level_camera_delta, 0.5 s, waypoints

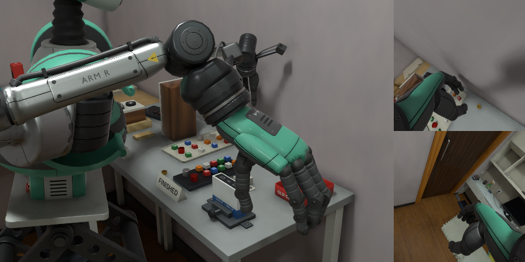R 89 302 469, 1 100 -1, 92 -1 -40, 60, tips 15 9 124, 21 84 125, 4 84 125, -12 85 122, -27 87 109. L 163 459 1346, 13 99 2, 9 1 -100, 30, tips 15 -24 124, 24 -69 126, 6 -69 125, -10 -40 66, -21 -39 59. Base. Camera 645, -1 39 92, 100 3 0

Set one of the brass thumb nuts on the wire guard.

R499500501500500500501t500499500i500500500m500500500r500500500l500500500 L504646502499499499501t500500500i500500499m500499499r500500499l500500500 B500500500
